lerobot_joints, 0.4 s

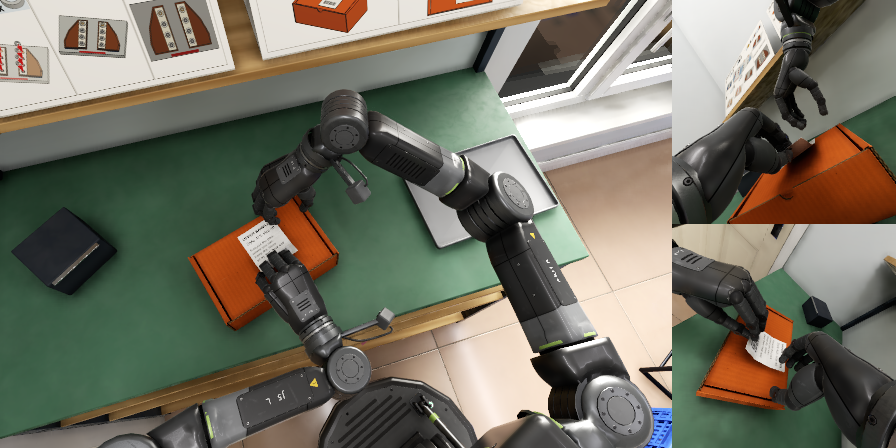R joints 96 24 -57 71 94 -86 -29, 593 -69 980, 0 1 -100, 26 97 1, 39, tips 15 20 124, 21 74 125, 4 74 125, -13 75 122, -27 77 109. L joints 105 19 -104 125 1 -102 103, 530 -7 964, 79 -5 -62, -61 4 -79, 0, tips 15 -40 124, 20 -53 125, 4 -52 125, -12 -49 121, -28 -50 110. Torso joints 176. Base. Camera 308 65 1652, 29 -26 -92, -61 -79 3
{"right_j1.pos": 96.3, "right_j2.pos": 24.0, "right_j3.pos": -57.2, "right_j4.pos": 70.9, "right_j5.pos": 94.5, "right_j6.pos": -85.6, "right_j7.pos": -28.5, "right_grip.pos": 41, "right_thumb_x.pos": 15.1, "right_thumb_y.pos": 19.6, "right_thumb_z.pos": 124.3, "right_index_x.pos": 21.0, "right_index_y.pos": 73.7, "right_index_z.pos": 125.2, "right_middle_x.pos": 3.9, "right_middle_y.pos": 74.0, "right_middle_z.pos": 125.2, "right_ring_x.pos": -12.8, "right_ring_y.pos": 75.1, "right_ring_z.pos": 121.7, "right_little_x.pos": -27.5, "right_little_y.pos": 76.7, "right_little_z.pos": 109.3, "left_j1.pos": 104.9, "left_j2.pos": 18.9, "left_j3.pos": -103.7, "left_j4.pos": 125.4, "left_j5.pos": 0.5, "left_j6.pos": -102.2, "left_j7.pos": 103.1, "left_grip.pos": 0, "left_thumb_x.pos": 14.8, "left_thumb_y.pos": -40.4, "left_thumb_z.pos": 123.9, "left_index_x.pos": 20.3, "left_index_y.pos": -52.7, "left_index_z.pos": 124.6, "left_middle_x.pos": 4.4, "left_middle_y.pos": -51.6, "left_middle_z.pos": 125.0, "left_ring_x.pos": -12.2, "left_ring_y.pos": -48.9, "left_ring_z.pos": 121.0, "left_little_x.pos": -27.7, "left_little_y.pos": -49.7, "left_little_z.pos": 109.5, "t1.pos": 176.5, "forward.pos": 0.0, "left.pos": 0.0, "turn_left.pos": 0.0}

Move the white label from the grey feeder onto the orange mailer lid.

{"right_j1.pos": 91.8, "right_j2.pos": 23.1, "right_j3.pos": -58.8, "right_j4.pos": 75.0, "right_j5.pos": 90.4, "right_j6.pos": -80.2, "right_j7.pos": -26.3, "right_grip.pos": 41, "right_thumb_x.pos": 15.2, "right_thumb_y.pos": 19.7, "right_thumb_z.pos": 124.4, "right_index_x.pos": 21.0, "right_index_y.pos": 73.9, "right_index_z.pos": 125.3, "right_middle_x.pos": 4.3, "right_middle_y.pos": 74.5, "right_middle_z.pos": 125.3, "right_ring_x.pos": -12.9, "right_ring_y.pos": 74.9, "right_ring_z.pos": 121.7, "right_little_x.pos": -27.5, "right_little_y.pos": 76.5, "right_little_z.pos": 109.3, "left_j1.pos": 103.6, "left_j2.pos": 18.8, "left_j3.pos": -104.1, "left_j4.pos": 126.2, "left_j5.pos": 0.9, "left_j6.pos": -102.9, "left_j7.pos": 103.5, "left_grip.pos": 0, "left_thumb_x.pos": 14.8, "left_thumb_y.pos": -45.5, "left_thumb_z.pos": 122.0, "left_index_x.pos": 20.9, "left_index_y.pos": -49.6, "left_index_z.pos": 123.9, "left_middle_x.pos": 4.3, "left_middle_y.pos": -49.8, "left_middle_z.pos": 123.8, "left_ring_x.pos": -12.8, "left_ring_y.pos": -48.8, "left_ring_z.pos": 121.2, "left_little_x.pos": -27.7, "left_little_y.pos": -49.6, "left_little_z.pos": 109.5, "t1.pos": 176.6, "forward.pos": 0.0, "left.pos": 0.0, "turn_left.pos": 0.0}
